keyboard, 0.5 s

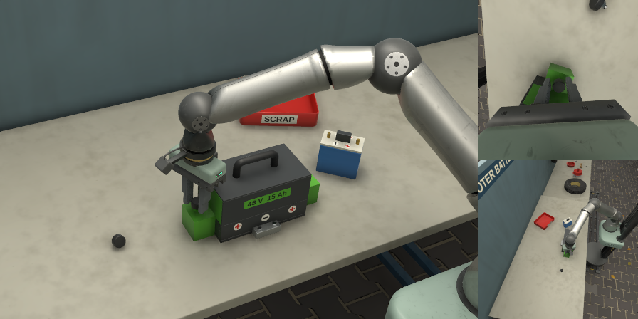R -26 994 1089, 0 100 0, -78 0 63, 30. Camera 1918, 4 63 78, 100 -6 0

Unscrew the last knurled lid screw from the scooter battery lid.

> a2 w6 e63
